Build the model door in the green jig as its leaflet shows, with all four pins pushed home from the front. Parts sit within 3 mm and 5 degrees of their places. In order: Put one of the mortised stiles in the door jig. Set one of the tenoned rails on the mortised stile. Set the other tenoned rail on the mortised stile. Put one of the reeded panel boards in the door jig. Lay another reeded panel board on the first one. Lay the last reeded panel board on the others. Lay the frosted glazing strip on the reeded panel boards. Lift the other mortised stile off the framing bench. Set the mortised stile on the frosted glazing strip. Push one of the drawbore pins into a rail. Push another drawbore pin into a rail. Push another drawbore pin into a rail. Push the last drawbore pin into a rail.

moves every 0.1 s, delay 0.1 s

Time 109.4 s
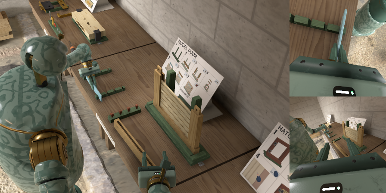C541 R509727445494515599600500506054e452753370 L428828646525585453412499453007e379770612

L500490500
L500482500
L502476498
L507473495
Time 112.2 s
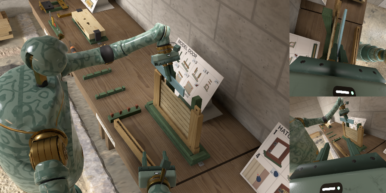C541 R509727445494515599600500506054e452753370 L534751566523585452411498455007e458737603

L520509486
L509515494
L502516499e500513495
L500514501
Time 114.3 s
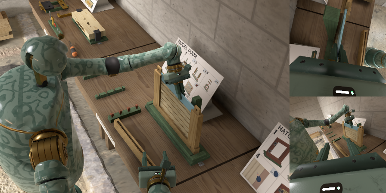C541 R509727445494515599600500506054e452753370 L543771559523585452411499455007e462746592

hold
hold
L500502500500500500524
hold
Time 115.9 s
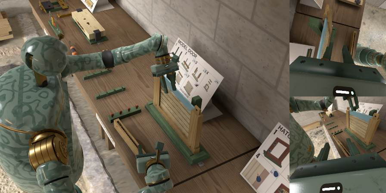C541 R504751475484532594598497517054e460760378 L527753551524585453411500454031e457743601

R492540550488492496500 L485499492
R492540549488492496500 L493500496
R492540548488492496500 L497500498
R491541548489491496500 L498500499
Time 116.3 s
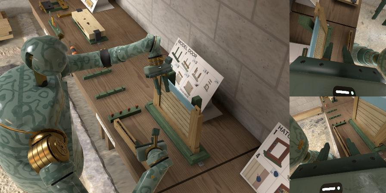C541 R501768496475548584595496530054e472765392 L521753548524585452411499454031e454743604

R491541547489491496500
R490542547489491496500 L499499500
R490542546489492496500
R490543545489492497500
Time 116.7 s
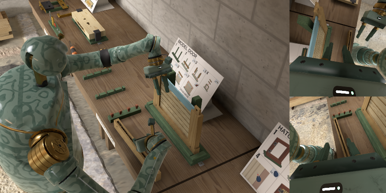C541 R497786517467561572590497544054e482768411 L521753548523585452411499455031e454743604

R490542542491493497500e506507549
R490541537494495498500
R491534528
R494523517498499499500
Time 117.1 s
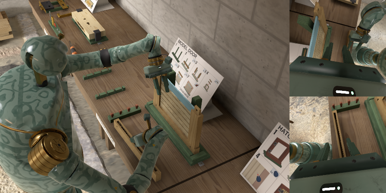C541 R493803533462569562585500552054e485771431 L521753548523585452411499455031e454743604

R496514509499500499500
R498507504
hold
hold
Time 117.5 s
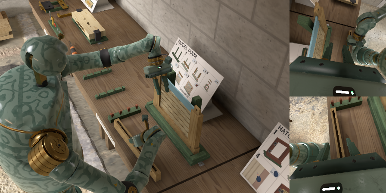C541 R491808537463570561585500552054e484773436 L521752548523585452411499455031e454743604

R500500500
hold
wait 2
R498507502
R496515504
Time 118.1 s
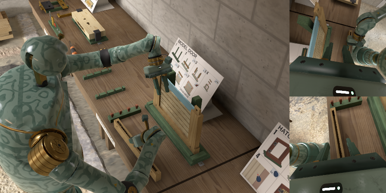C541 R491808537463570561585500552054e484773436 L521752548523585452411499455031e454743604

R494521506
R494524507500500499500
R494524508
R495521507
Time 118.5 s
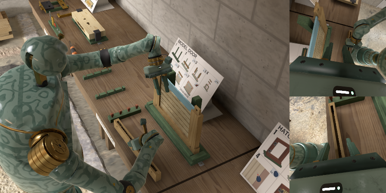C541 R489818540463570561585500552054e481775439 L521753548523585452411499455031e454743604

R497516505
R498511503
R499505501
hold
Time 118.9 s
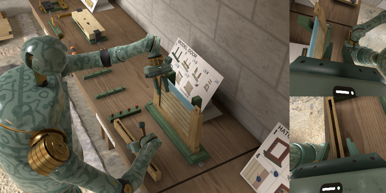C541 R488824542463570561585500552054e479777442 L521752548523585452411499455031e454743604

hold
R499499500500500500460
R499500500500500500460
R500500500500500500461
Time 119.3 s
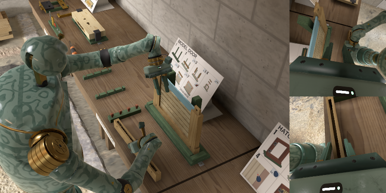C541 R488824542463570561585500552027e478778442 L521752548523585452411499455031e454743604

R500500500
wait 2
R500499500 L497502494497497502524
R500496500 L495505489494493504500
R500489500 L493506486488487508500e495514499
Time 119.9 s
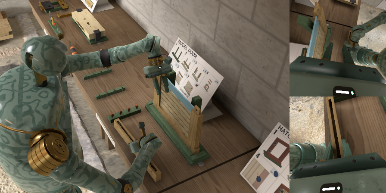C541 R488824542463570561585500552028e478778442 L521753547523584451412498453033e454744604

R500482500 L493506485482482512500
R499477500 L493505486479480516500
R499473499 L493503488479480518500
R500467498501500500500e506494494 L494503488479480519500
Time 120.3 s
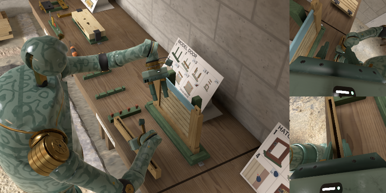C541 R488818542463570561585500552028e480776441 L518755541523576439427472438055e450750605

R502462494504499500500 L494503488478481520500
R506454485513499500500 L494503488478483521500
R510446476522500500500 L494503488479484522500
R513444467529500500500 L494503488479485523500
